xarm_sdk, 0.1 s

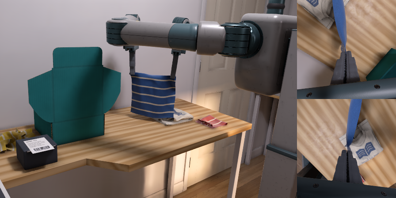R 502 76 263, 5 4 -100, 65 -76 0, 2. L 665 213 264, -4 -4 -100, -65 76 0, 2. Base. Camera -501 1140 547, 71 -64 -27, -66 -75 6
right.set_servo_cartesian([502.0, 75.7, 263.5, 179.9, -4.0, 40.7])
right.set_gripper_position(14)
left.set_servo_cartesian([665.1, 212.8, 264.2, -179.9, -3.1, -139.5])
left.set_gripper_position(15)
base.move(0.0, 0.0, 0.0)

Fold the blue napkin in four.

right.set_servo_cartesian([509.0, 43.0, 279.4, 179.9, -3.3, 52.7])
right.set_gripper_position(22)
left.set_servo_cartesian([638.6, 212.3, 279.7, -180.1, -3.3, -127.5])
left.set_gripper_position(29)
base.move(0.2, 0.2, 0.0)
